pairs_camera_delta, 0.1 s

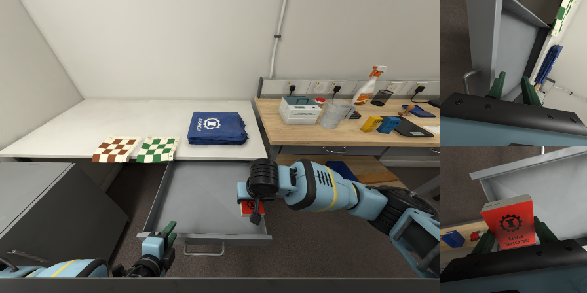R 111 197 534, 1 59 81, -100 1 1, 73. L -158 280 484, 13 -14 98, 2 -99 -14, 35. Base. Head 0 42. Camera 1415, 0 -74 -67

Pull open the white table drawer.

R: position x=-25 y=+18 z=+10 rotation rx=+0.1 ry=-0.1 rz=+0.0 grip=-10 | L: position x=-25 y=-33 z=+9 rotation rx=+1.0 ry=-2.6 rz=-0.4 | base forward=+0 left=+0 turn_left=+0.0 | head pan=-0.1 tilt=+0.0
